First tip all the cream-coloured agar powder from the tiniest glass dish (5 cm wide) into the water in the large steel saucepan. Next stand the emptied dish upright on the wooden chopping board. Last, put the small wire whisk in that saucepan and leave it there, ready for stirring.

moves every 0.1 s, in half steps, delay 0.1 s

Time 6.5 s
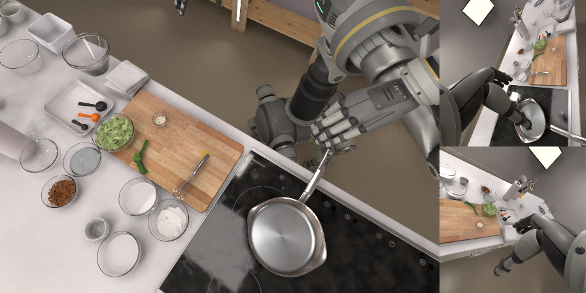C567 R489606390500600500402500480081t513490603i518589604m503590605r489590602l476588586e508581473 L554595303500600500598500520081t513510603i518411604m503411605r489410602l476412586e619616293

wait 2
Li501500500r500509501l500502501
Lm501500500r500536496l502520506
Li502500500m502500500r502554473l505545497
Lr502544457l506552473
Lr502520462l504533460
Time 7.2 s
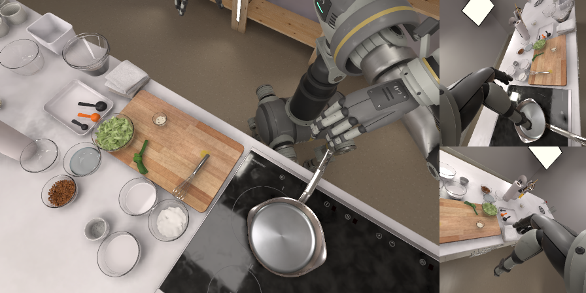C567 R489606390500600500402500480081t513490603i518589604m503590605r489590602l476588586e508581473 L554595303500600500598500520081t513510603i519411604m505411605r490458588l480446589e619616293

hold
Ll500500488
Lr500500498l500499497
Lr500500498l500499498
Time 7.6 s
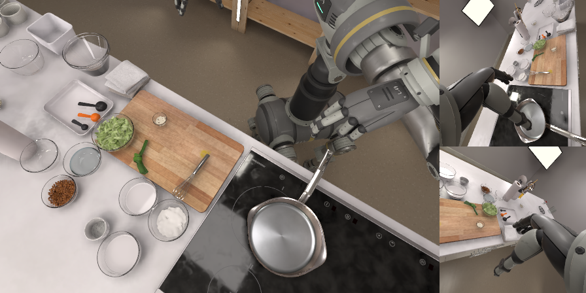C567 R489606390500600500402500480081t513490603i518589604m503590605r489590602l476588586e508581473 L554595303500600500598500520081t513511603i520411604m505411605r491467558l482467551e619616293

hold
L498502497501498502500r500500498
L495504496503496501500
L494504494503496501500
L491504494504494502500
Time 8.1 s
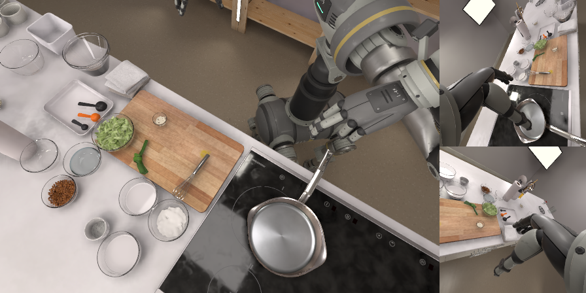C567 R489606390500600500402500480081t513490603i518589604m503590605r489590602l476588586e508581473 L553596302500600501598500522081t513511603i520411604m505411605r492467556l482467550e620616293

L492506491505492504500
L491508489507492503500
L490510487507492503500e502506499
L487512487508490505500e501510497
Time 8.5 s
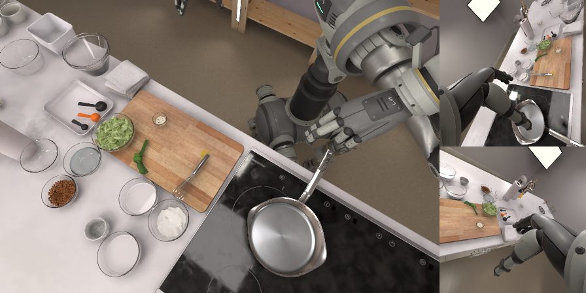C567 R489606390500600500402500480081t513490603i518589604m503590605r489590602l476588586e508581473 L551598300497600505596501528081t513511603i520411604m505411605r492467556l482467550e621617293

L485514483509488504500e502512499
L484514482509486504500e504508500
L482518483510486505500e506512499
L481520481511486507500e507514500
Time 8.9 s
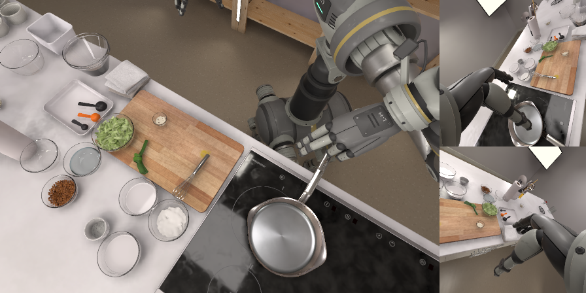C567 R489605390500600500402500480081t513490603i518589604m503590605r489590602l476588586e508581473 L548601297493599512593502537081t513511603i520411604m505411605r492467556l482467550e622619293

L479522478511486507500e504514500
L478524476513484506500e504514500
Re501500502 L476528477513484506500e501518502
L474530476513484506500e502520499
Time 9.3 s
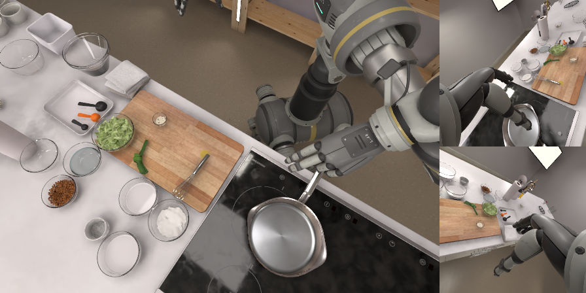C567 R489606390500600500402500480081t513490603i518589604m503590605r489590602l476588586e508581473 L543606292487597520588502548081t513511603i520411604m505411605r492467556l482467550e622623294

Re500502500 L474532476514484508500e500522500
L471538476516482507500e499524503
L467538478517482508500e499524503
L466544479516482507500e497528502
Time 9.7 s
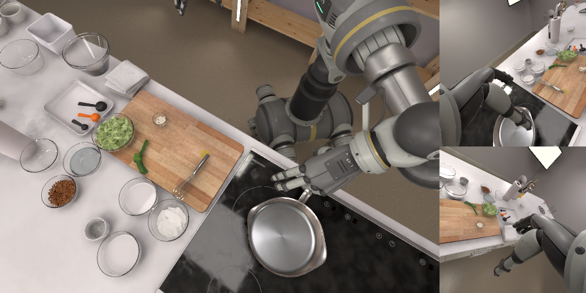C567 R489606390500600500402500480081t513490603i518589604m503590605r489590602l476588586e508581473 L536613288479593529581500558081t513511603i520411604m505411605r492467556l482467550e622627294

L464546480516484507500e489532502
L461548482517484508500e489530502
L458548486517486508500e489528502
L456554490516486507500e487528501
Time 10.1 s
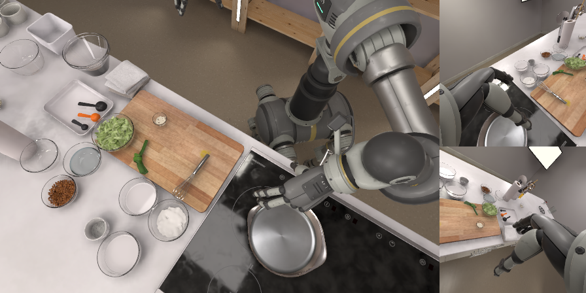C567 R489605390500600500402500480081t513490603i518589604m503590605r489590602l476588586e508581473 L528623284470588537574497567081t513511603i520411604m505411605r492467556l482467550e620633294

L449554494516486507500e482530502
L447554498517488508500e480532503
L446552503517488508500e476532503
L444556509516490507500e473530502
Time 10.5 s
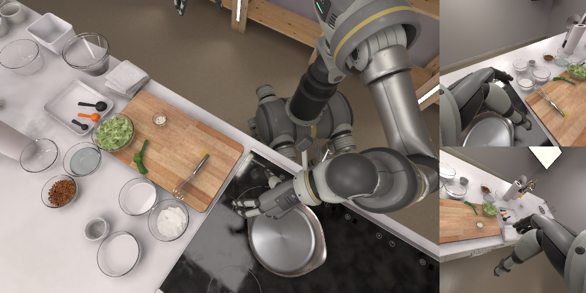C567 R489605390500600500402500480081t513490603i518589604m503590605r489590602l476588586e508581473 L516634284462581545568492573081t513511603i520411604m505411605r492467556l482467550e615639294

L438556515516492507500e472528504
L435554521514492508500e469526503
L437550527513494506500e464526503
L437550535513496506500e463526504
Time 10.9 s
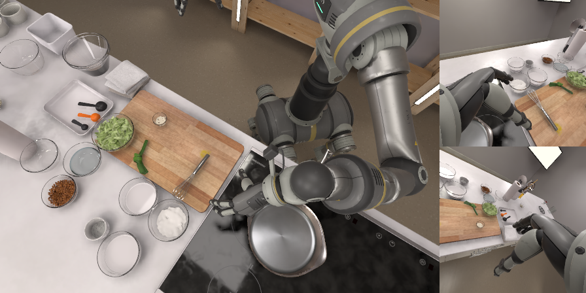C567 R489606390500600500402500480081t513490603i518589604m503590605r489590602l476588586e508581473 L503646288456574551564486575081t513511603i520411604m505411605r492467556l482467550e609645295

L433546539511496507500e461520505
L432544547511498507500e458516505
L435540550509500506500e457514506
L435538554509502506500e454512505
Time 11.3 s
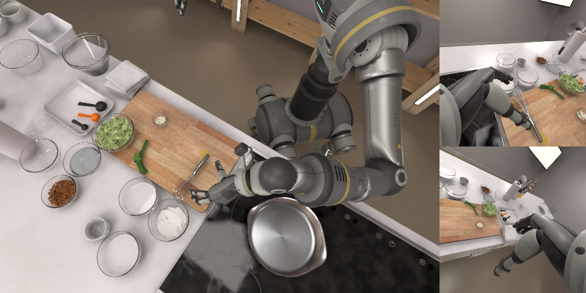C567 R489605390500600500402500480081t513490603i518589604m503590605r489590602l476588586e508581473 L488655298452567556564483575081t513511603i520411604m505411605r492467556l482467550e600648296

L437534558507502507500e455506504
L439532561506502506500e455502504
L443526564503504505500e455496504
L447524563503506505500e457494506
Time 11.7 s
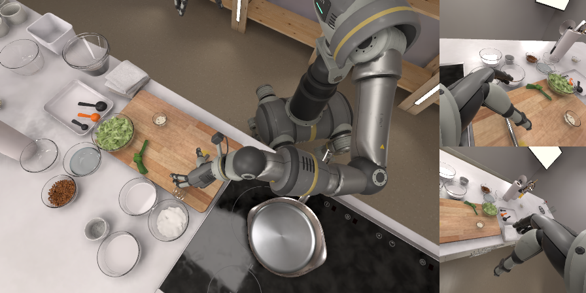C567 R489606390500600500402500480081t513490603i518589604m503590605r489590602l476588586e508581473 L475661311451563560567483573081t513511603i520411604m505411605r492467556l482467550e590649297

L450522564503506505500e457494506
L454520562501506506500e457490506
L458520561500508504500e459486506
L463516558499508506500e461484505
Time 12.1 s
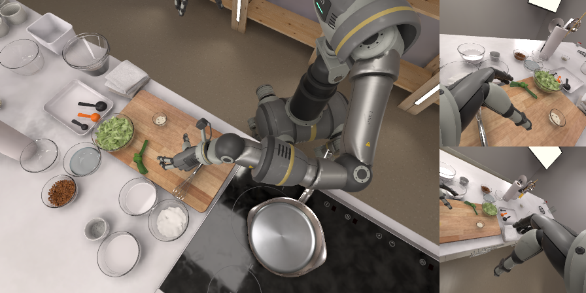C567 R489606390500600500402500480081t513490603i518589604m503590605r489590602l476588586e508581473 L465666324452560563571485569081t513511603i520411604m505411605r492467556l482467550e580647298

L468514558499508506500e461482505
L470514554498508504500e464480506
L474512549496508505500e466478507
L479512546496510505500e468478506
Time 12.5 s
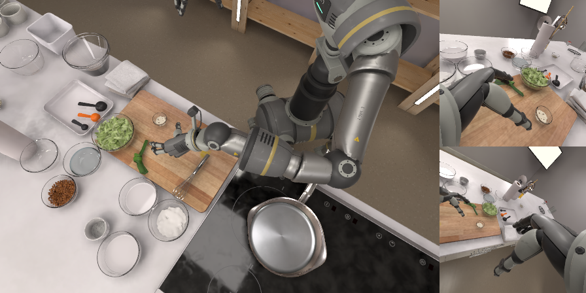C567 R489606390500600500402500480081t513490603i518589604m503590605r489590602l476588586e508581473 L458669336453560565575489565081t513511603i520411604m505411605r492467556l482467550e572643299

L482512539495508503500e470476505
L483512534495508503500e473474505
L487510532495508503500e475474506
L491508527495508503500e477474505
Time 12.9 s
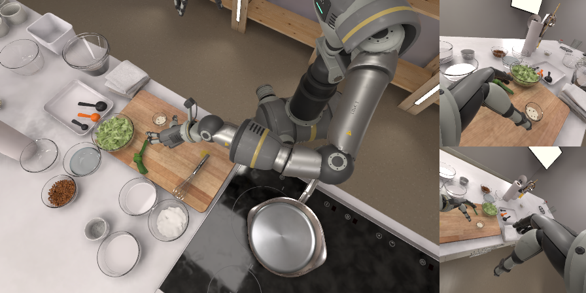C567 R489606390500600500402500480081t513490603i518589604m503590605r489590602l476588586e508581473 L455671344456561566580493560081t513511603i520411604m505411605r492467556l482467550e567638300

L492510521496508500500e480476505
L492510517496506500500e482476504
L495506515494506501500e483476503
L497506511494506501500e486478504
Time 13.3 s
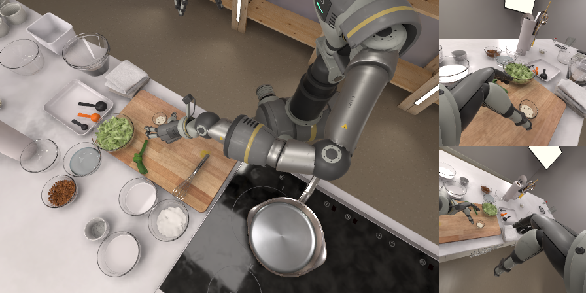C567 R489606390500600500402500480081t513490603i518589604m503590605r489590602l476588586e508581473 L453673348459563565583496556081t513511603i520411604m505411605r492467556l482467550e563632301

L496506509494506501500e489480505
L497506507496504500500e489480505
L498506504496504500500e489482502
L498504501e494484501
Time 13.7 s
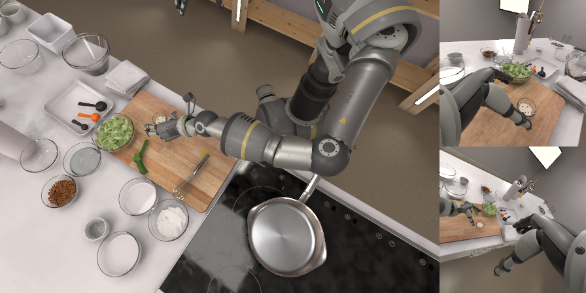C567 R489606390500600500402500480081t513490603i518589604m503590605r489590602l476588586e508581473 L453675349460565565585499553081t513511603i520411604m505411605r492467556l482467550e560628302

L500504500497502499500e494486501
L500500500497502499500e497488502
L501504502497502499500e497492502
L498502501498502501500e497494502
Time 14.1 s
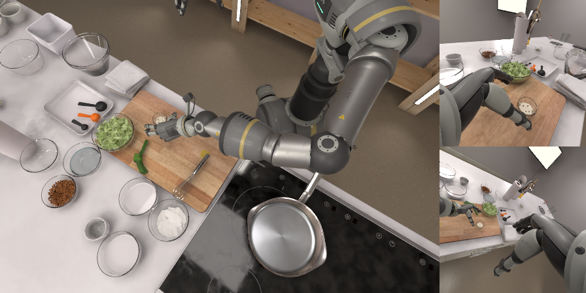C567 R489605390500600500402500480081t513490603i518589604m503590605r489590602l476588586e508581473 L453675349462567564585499552081t513511603i520411604m505411605r492467556l482467550e559626302

L500502500e498496501
hold
hold
hold
L498502501i500502501
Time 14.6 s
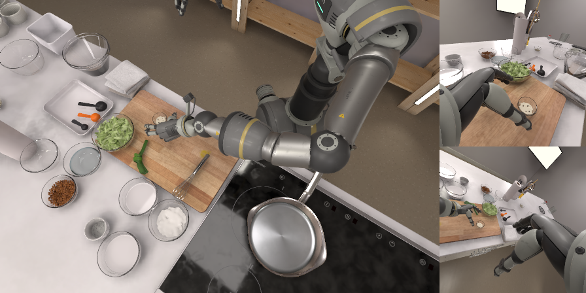C567 R489606390500600500402500480081t513490603i518589604m503590605r489590602l476588586e508581473 L453675349462567564586500552081t513511603i520411604m505411605r492467556l482467550e559625303

L498512504t500497501i500504501m500504500
L496522509m500501500r500499499
L495530515t500492502i500505501m500504500r500499498l500500499
L492528517t500498501i500502500m500502500r500499500
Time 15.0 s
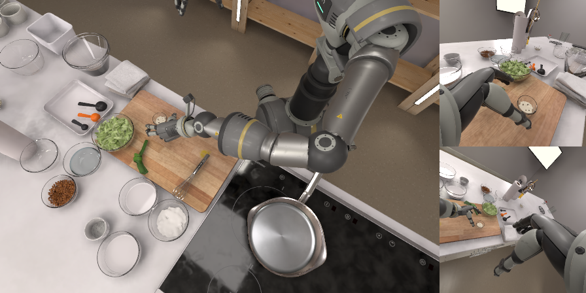C567 R489606390500600500402500480081t513490603i518589604m503590605r489590602l476588586e508581473 L452679351462567564586500551081t513508604i520415605m505413605r492466555l482467550e558628304

L492528517t500497500i500504500m500505500
L490526518t500497500i500504500m500505500r500500501
L490528518t500497500i500504500m500505500l501500501
L488526519t500495500i500504500m500505500
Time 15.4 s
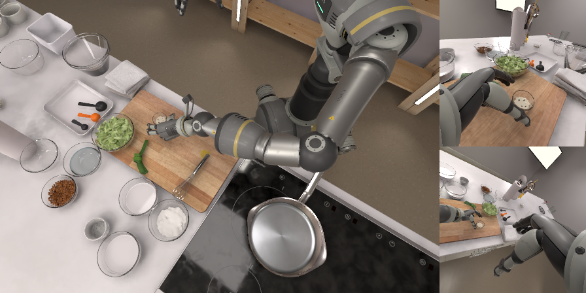C567 R489606390500600500402500480081t513490603i518589604m503590605r489590602l476588586e508581473 L450685354462567564586500551072t513504605i520420606m505418605r492466556l482467550e555634306

L489522516t500494499i500504500m500505500
L491516512t500501500i500501500m500502500
L495508508t500495501i500504500m500505500r500500498l500500499
Lt500499500i500501500m500502500r500501500
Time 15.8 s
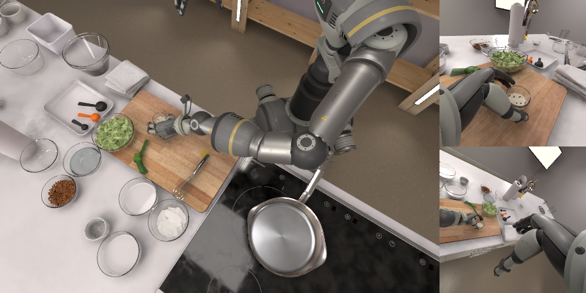C567 R489606390500600500402500480081t513490603i518589604m503590605r489590602l476588586e508581473 L448689358462567564586500551064t513500605i520424606m505423605r492466556l482467550e553637309

Lt500500499m500501500
Lt500501499i500501500m500501500r500500501
Lt500497499i500504500m500505500l500500501
Lt500492500i500508500m500508500
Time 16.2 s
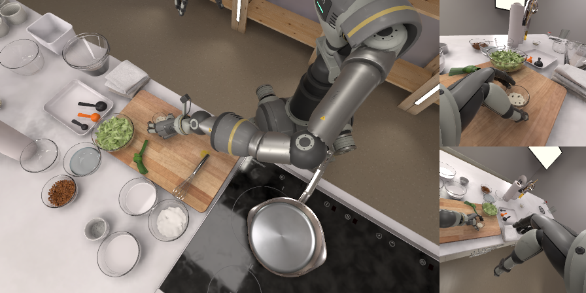C567 R489606390500600500402500480081t513490603i518589604m503590605r489590602l476588586e508581473 L448689358462567564586500552060t513498605i520426606m505425605r492467556l482467550e553637309

Lt500490500i500510500m500510500
Lt500489500i500511500m500511500
Lt500490500i500505500m500505500
Lt500502500i500500499m500505500
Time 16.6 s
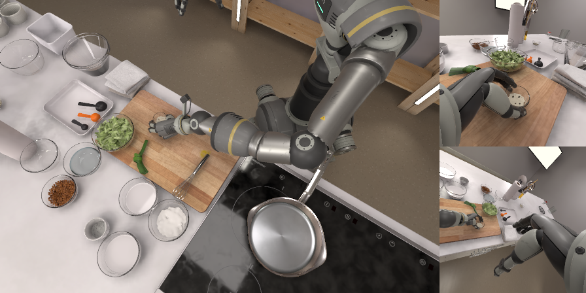C567 R489606390500600500402500480081t513490603i518589604m503590605r489590602l476588586e508581473 L448689358462567564586500552042t513490605i520435606m505437605r492466556l482467550e553637309

Lt500496499i500504499m500502499r500500499l500500499
Lt500490499i499507499m500505499r500500497l500500498
Lt501483498i499509499m500505498
L500498500i499508499l501500498
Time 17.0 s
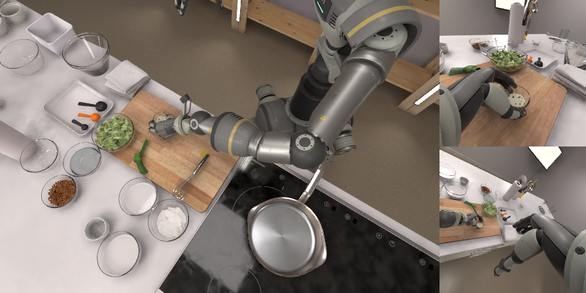C567 R489606390500600500402500480081t513490603i518589604m503590605r489590602l476588586e508581473 L448689358462567564586500552041t512490605i520436605m505438605r492466554l482467549e553637309

L500486500t502483498i500509499m500507498r500500498l501500498
L500472500r500500498
L500464500r500500498l500500498e499470494
L500468500
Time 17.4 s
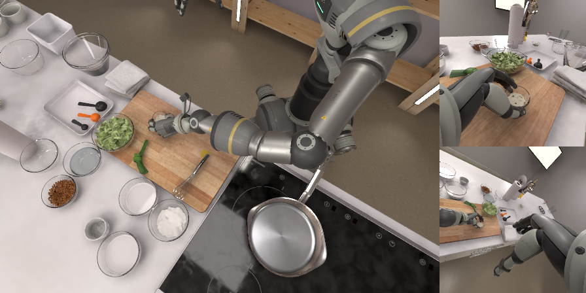C567 R489606390500600500402500480081t513490603i518589604m503590605r489590602l476588586e508581473 L448685358462567564586500552040t513489605i520436606m505438605r492466552l482467547e553633308

L500478500r500500498l500500498
L500492500499500498500
hold
Lr500499498l500499498
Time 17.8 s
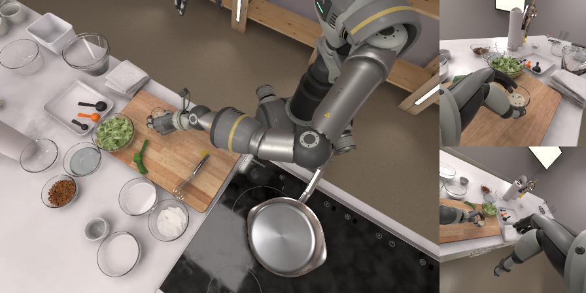C567 R489606390500600500402500480081t513490603i518589604m503590605r489590602l476588586e508581473 L448681358462567563586500552040t513490605i520436606m505438605r492467550l482467545e553631307

hold
hold
hold
L530478472r500499499l500499499
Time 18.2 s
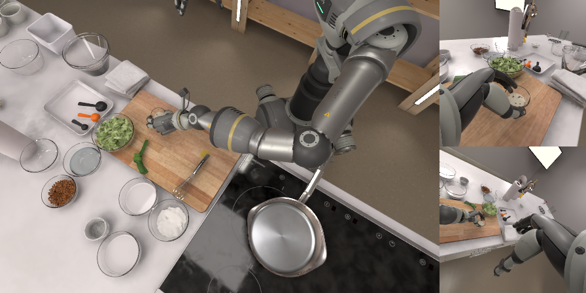C567 R489606390500600500402500480081t513490603i518589604m503590605r489590602l476588586e508581473 L448681358462567563586500552040t513490605i520436606m505438605r492466548l482466543e553631307

L558458445500498500500
L573450429
L573456431
L572464430497498499500e585462462
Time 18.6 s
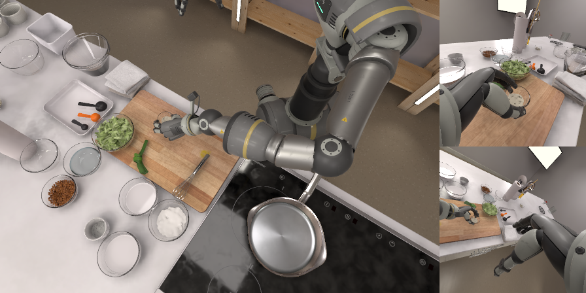C567 R489605390500600500402500480081t513490603i518589604m503590605r489590602l476588586e508581473 L460673346461567563585500553040t513490605i520436606m505438605r492465547l482465542e568624298

L573470429496498498500
L575474428496498498500
L575480428495498496500t503483497i498509498r499499500
L575486428495498496500
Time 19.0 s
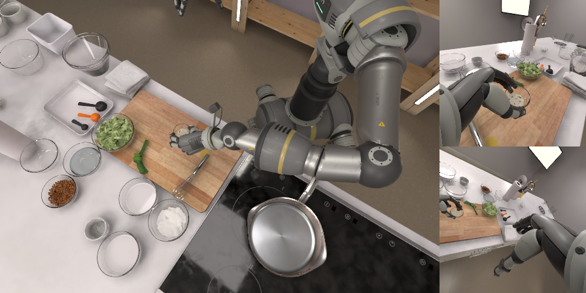C567 R489606390500600500402500480081t513490603i518589604m503590605r489590602l476588586e508581473 L476667331461569560584501554040t513490605i520436606m505438605r492465547l482465542e588619292

L577490426495500496500
L578494425494500494500
L578494425491498494500
L577494426489498493500t501484498
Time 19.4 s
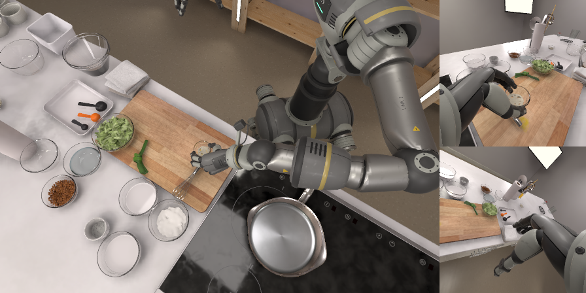C567 R489606390500600500402500480081t513490603i518589604m503590605r489590602l476588586e508581473 L492665315463573557583500555040t514489604i519436605m505438605r491464547l482465542e608621291

L577496426488498491500
L576498425484498489500
L576498425480500487500e563516515
L577500426476500484500e559520515
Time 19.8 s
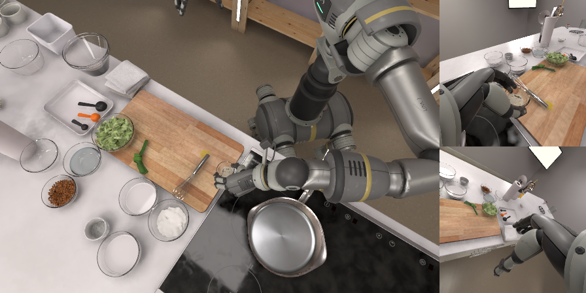C567 R489606390500600500402500480081t513490603i518589604m503590605r489590602l476588586e508581473 L509665299467581548582500557040t514489605i519436605m505438605r491464547l482465542e623624294

L575500428475498483500t500484498
L575500428474498481500
L577504426470498478500
L575506428467500478500
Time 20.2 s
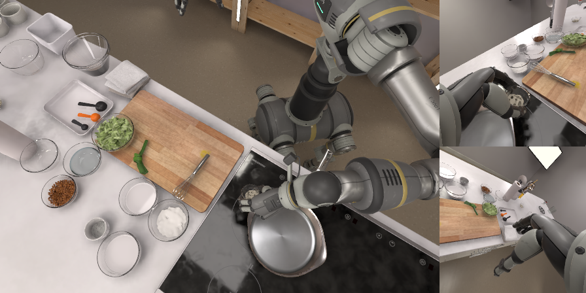C567 R489605390500600500402500480081t513490603i518589604m503590605r489590602l476588586e508581473 L526665283478592531582500557040t514489605i519436605m505438605r491464547l482465542e634626297

L575504428470500478500e530506514
L575504428470498478500e530504514
L569504433471498480500e527504514
L545504458480498487500
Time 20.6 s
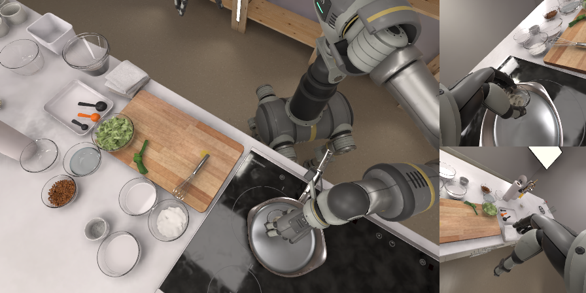C567 R489605390500600500402500480081t513490603i518589604m503590605r489590602l476588586e508581473 L543667267493599510581500558040t513489605i519436605m505438605r491464547l482465542e640627301

hold
L499500498499500498500
Lt500484498i500509499
hold
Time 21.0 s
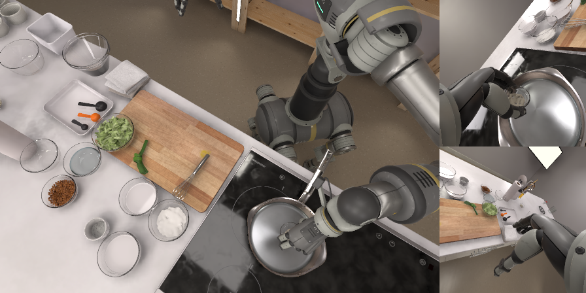C567 R489606390500600500402500480081t513490603i518589604m503590605r489590602l476588586e508581473 L546667263497600504581500559040t513489605i519436605m505438605r491464547l482465542e641627301

hold
hold
hold
hold
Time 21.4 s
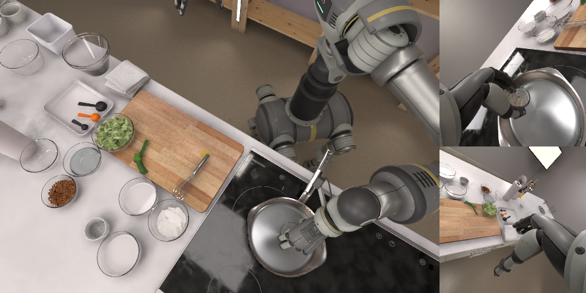C567 R489606390500600500402500480081t513490603i518589604m503590605r489590602l476588586e508581473 L546667263497600504581500559040t513489605i520436606m505438605r491464547l482465542e641627301

hold
L499500503488500491500
L499502506475500483500
L497502507470500478500
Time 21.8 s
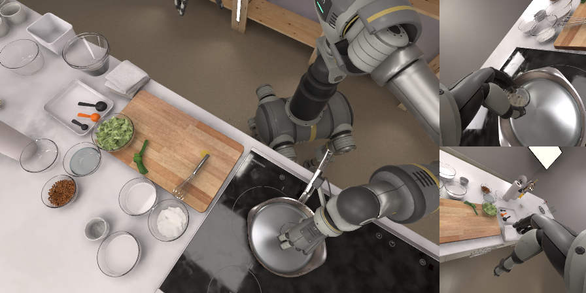C567 R489606390500600500402500480081t513490603i518589604m503590605r489590602l476588586e508581473 L547667263502600498581500559040t513489605i520436606m505438605r491464547l482465542e640626301

L497502507470500478500
L497502507470500478500
L497504507469500477500
L499504506469500477500
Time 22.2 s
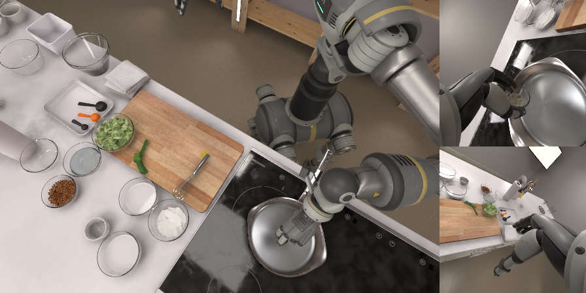C567 R489606390500600500402500480081t513490603i518589604m503590605r489590602l476588586e508581473 L547668264517596476581500559040t513489605i520436606m505438605r491464547l482465542e636623298

L499504506470500478500
L499504506470500478500
L497506507470500478500
L496504505470500478500
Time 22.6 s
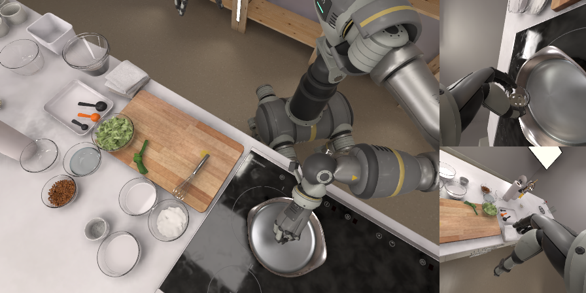C567 R489606390500600500402500480081t513490603i518589604m503590605r489590602l476588586e508581473 L547668264532584456581500559040t513489605i520436606m505438605r491464547l482465542e630622296

L498504504469500477500
L499502506467500478500
L499502506468500480500
L498502504470500478500
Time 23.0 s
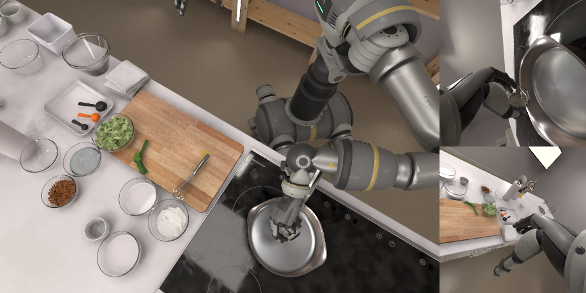C567 R489606390500600500402500480081t513490603i518589604m503590605r489590602l476588586e508581473 L547668265544565439581500559040t513489605i520436606m505438605r491464547l482465542e622621293

L499502503470500478500
L498500501470500478500
L499498503470500478500
L499498503469500477500t502484497
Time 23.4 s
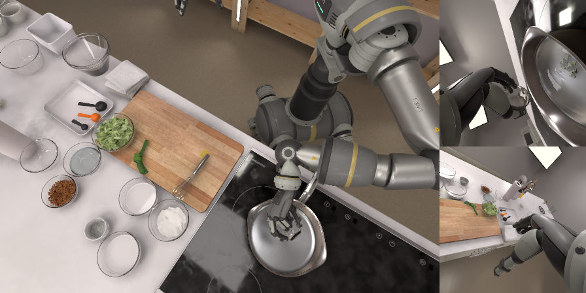C567 R489606390500600500402500480081t513490603i518589604m503590605r489590602l476588586e508581473 L547668265553543427581500559040t513489605i520436606m505438605r491464547l482465542e614622292

L498498501469500477500
L498498501470500478500
L498498501470500478500
L498496501470500478500
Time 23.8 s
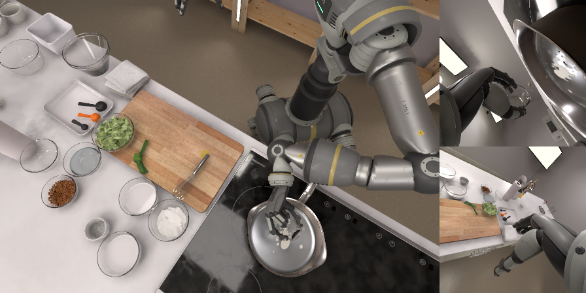C567 R489606390500600500402500480081t513490603i518589604m503590605r489590602l476588586e508581473 L547666265558516420581500558040t513489604i520436606m505438605r491464547l482465542e607625291

L500498500471500480500
L500500500483500487500
L500500500
hold
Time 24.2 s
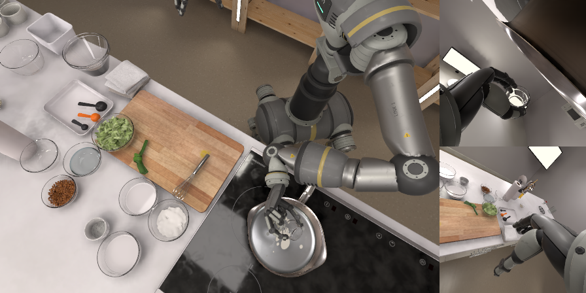C567 R489606390500600500402500480081t513490603i518589604m503590605r489590602l476588586e508581473 L546665265558496419581500558040t513489604i520436606m505438605r491464547l482465542e604626291

L503500501500500500500
L500500500
hold
hold
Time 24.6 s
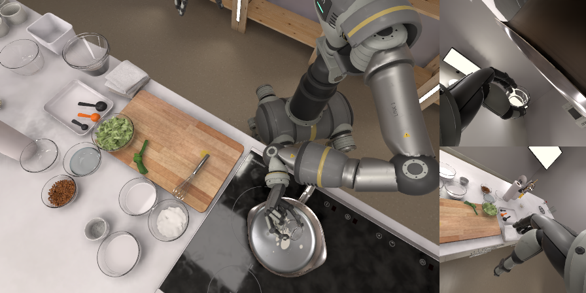C567 R489606390500600500402500480081t513490603i518589604m503590605r489590602l476588586e508581473 L547665265558496419581500558040t513489604i520436606m505438605r491464547l482465542e604626291

hold
L490492511512504509500
L480484522527508516500
L476478526532508520500
